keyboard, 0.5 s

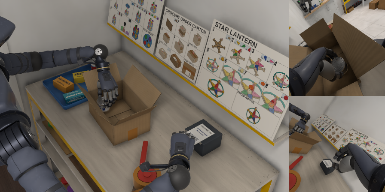R 117 931 896, 10 77 63, 12 -64 76, 11, tips 15 34 124, 21 60 126, 4 60 125, -13 60 122, -28 62 110. L -185 1073 1312, -15 98 -9, -50 0 87, 50, tips 15 -15 124, 21 -81 125, 4 -80 125, -13 -74 121, -27 -77 109. Base. Camera 1993, 0 62 78, 100 0 0

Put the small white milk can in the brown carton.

L> f45 s1 x15 thumb -2 21 5 index 1 -13 3 middle 0 -7 2
